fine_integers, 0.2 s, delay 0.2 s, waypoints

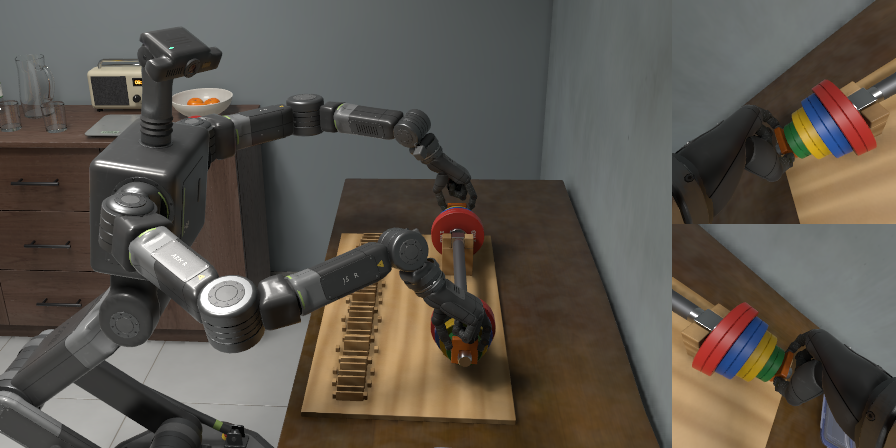R 658 -281 117, -3 1 -100, 100 2 -2, 19, tips 15 31 122, 14 85 122, 7 45 63, -10 43 56, -22 42 51. L 652 314 117, -3 -2 -100, -100 -4 4, 19, tips 15 -31 122, 14 -85 122, 6 -45 63, -10 -43 56, -22 -41 51. Base. Camera 615 -1563 951, -12 90 -42, 99 12 -3
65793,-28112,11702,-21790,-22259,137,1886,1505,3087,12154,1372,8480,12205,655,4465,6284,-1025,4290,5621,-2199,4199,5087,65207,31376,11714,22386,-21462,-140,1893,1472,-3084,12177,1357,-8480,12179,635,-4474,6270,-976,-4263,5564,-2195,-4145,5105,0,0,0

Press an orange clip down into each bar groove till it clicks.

66033,-28044,12013,-21813,-22266,76,460,1988,6305,10591,2226,3255,10686,656,4446,6306,-1037,4316,5613,-2143,4145,5101,65437,31415,12035,22414,-21433,-121,453,1926,-6176,10725,2103,-3435,10817,635,-4476,6308,-992,-4205,5605,-2154,-4120,5133,-8,28,3
